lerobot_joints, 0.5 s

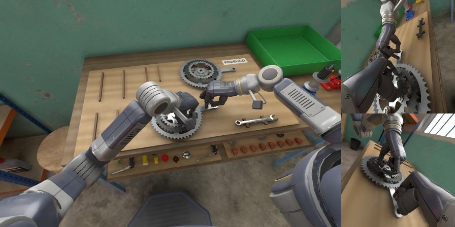R joints 74 67 -92 89 120 -60 -66, 457 -206 31, 4 35 -94, 37 87 34, 0, tips 21 44 81, 19 38 120, 6 44 74, -10 40 66, -23 39 60. L joints -1 38 -50 100 28 -81 8, 413 -120 36, 4 -6 -100, -57 82 -7, 9, tips 21 -31 105, 18 -66 108, 7 -43 67, -11 -42 59, -22 -40 54. Torso joints 507. Base. Camera 100 -12 537, 55 -8 -83, -15 -99 0
{"right_j1.pos": 74.1, "right_j2.pos": 67.0, "right_j3.pos": -92.4, "right_j4.pos": 89.3, "right_j5.pos": 119.8, "right_j6.pos": -60.4, "right_j7.pos": -65.7, "right_grip.pos": 0, "right_thumb_x.pos": 21.0, "right_thumb_y.pos": 43.6, "right_thumb_z.pos": 80.6, "right_index_x.pos": 18.9, "right_index_y.pos": 38.3, "right_index_z.pos": 120.5, "right_middle_x.pos": 6.2, "right_middle_y.pos": 43.7, "right_middle_z.pos": 74.3, "right_ring_x.pos": -10.4, "right_ring_y.pos": 40.2, "right_ring_z.pos": 66.5, "right_little_x.pos": -22.6, "right_little_y.pos": 39.0, "right_little_z.pos": 60.1, "left_j1.pos": -1.1, "left_j2.pos": 37.8, "left_j3.pos": -50.4, "left_j4.pos": 100.1, "left_j5.pos": 27.9, "left_j6.pos": -80.8, "left_j7.pos": 7.8, "left_grip.pos": 9, "left_thumb_x.pos": 21.1, "left_thumb_y.pos": -30.9, "left_thumb_z.pos": 105.1, "left_index_x.pos": 17.9, "left_index_y.pos": -66.0, "left_index_z.pos": 108.0, "left_middle_x.pos": 6.7, "left_middle_y.pos": -43.4, "left_middle_z.pos": 67.0, "left_ring_x.pos": -10.5, "left_ring_y.pos": -41.9, "left_ring_z.pos": 58.8, "left_little_x.pos": -22.3, "left_little_y.pos": -39.8, "left_little_z.pos": 54.1, "t1.pos": 507.4, "forward.pos": 0.0, "left.pos": 0.0, "turn_left.pos": 0.0}

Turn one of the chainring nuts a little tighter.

{"right_j1.pos": 73.9, "right_j2.pos": 66.1, "right_j3.pos": -93.2, "right_j4.pos": 88.5, "right_j5.pos": 119.1, "right_j6.pos": -60.1, "right_j7.pos": -66.7, "right_grip.pos": 0, "right_thumb_x.pos": 21.0, "right_thumb_y.pos": 43.9, "right_thumb_z.pos": 80.7, "right_index_x.pos": 16.9, "right_index_y.pos": 46.6, "right_index_z.pos": 123.3, "right_middle_x.pos": 6.2, "right_middle_y.pos": 43.7, "right_middle_z.pos": 74.7, "right_ring_x.pos": -10.4, "right_ring_y.pos": 39.9, "right_ring_z.pos": 66.5, "right_little_x.pos": -22.3, "right_little_y.pos": 39.0, "right_little_z.pos": 60.4, "left_j1.pos": -3.4, "left_j2.pos": 38.2, "left_j3.pos": -49.6, "left_j4.pos": 105.8, "left_j5.pos": 19.4, "left_j6.pos": -89.1, "left_j7.pos": 20.7, "left_grip.pos": 11, "left_thumb_x.pos": 18.0, "left_thumb_y.pos": -29.1, "left_thumb_z.pos": 106.1, "left_index_x.pos": 17.9, "left_index_y.pos": -65.0, "left_index_z.pos": 108.0, "left_middle_x.pos": 6.7, "left_middle_y.pos": -43.4, "left_middle_z.pos": 72.0, "left_ring_x.pos": -10.5, "left_ring_y.pos": -40.8, "left_ring_z.pos": 64.0, "left_little_x.pos": -21.3, "left_little_y.pos": -38.8, "left_little_z.pos": 58.1, "t1.pos": 506.7, "forward.pos": -0.1, "left.pos": -0.1, "turn_left.pos": 0.0}
